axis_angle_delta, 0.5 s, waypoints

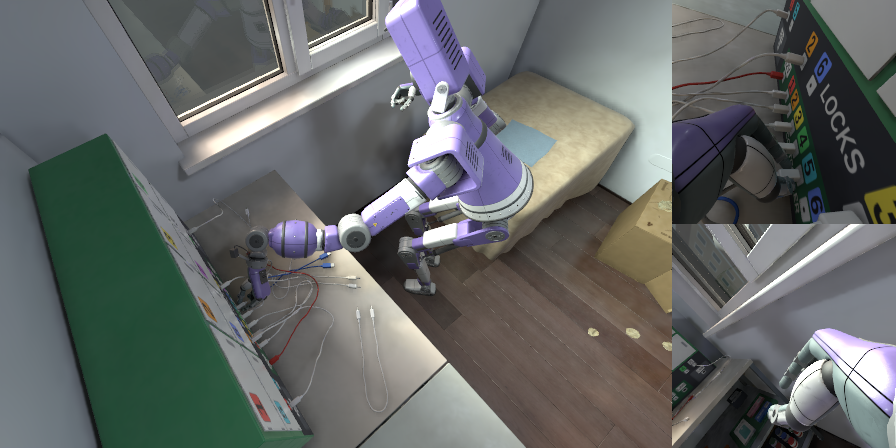R 278 -282 127, 22 91 -36, 97 -24 0, 13, tips 15 27 124, 15 66 125, 6 44 74, -10 41 66. L 579 653 49, 55 54 -64, 82 -49 29, 4, tips 11 -33 124, 16 -58 127, 6 -45 63, -10 -43 56. Base. Camera 134 865 1006, 22 -50 -84, -95 -29 -7

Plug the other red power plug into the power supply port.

right position: 0.0 0.0 0.0; gripper: 1.2; thumb: 0.0 0.0 -0.1; index: 0.0 0.0 0.0; middle: 0.0 -0.1 0.0; ring: 0.0 0.0 0.0
left position: 0.0 0.0 0.0; gripper: 1.5; thumb: 0.3 0.6 0.0; index: -0.1 -0.9 -0.1; middle: 0.0 0.1 0.6; ring: 0.0 0.3 0.8
base: 0.0 0.0 0.0
